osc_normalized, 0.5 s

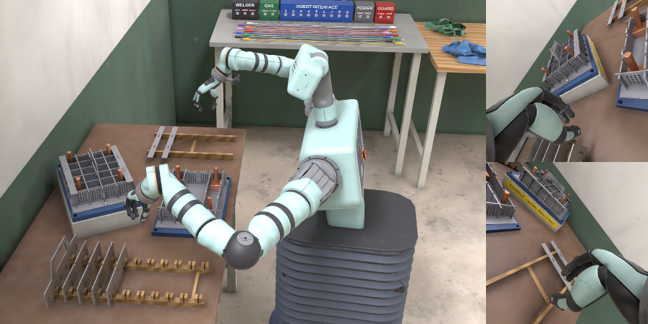R 519 -312 170, 0 0 -100, 92 40 0, 31, tips 13 17 104, 18 61 105, 3 61 105. L 555 317 130, 6 -1 -100, -89 45 -6, 14, tips 12 -26 104, 18 -53 105, 4 -53 105. Base. Camera 18 1536 1105, 17 -84 -52, -98 -20 0

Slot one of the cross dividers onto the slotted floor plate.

[0.000, 0.000, 0.000, 0.000, 0.000, 0.000, 0.23, 0.000, 0.000, 0.000, 0.000, 0.000, 0.000, 0.000, 0.000, 0.000, 0.054, 0.480, -0.008, -0.024, -0.029, 0.528, 0.65, 0.000, 0.000, 0.000, 0.000, 0.000, 0.000, 0.000, 0.000, 0.000, 0.000, 0.000, 0.000]
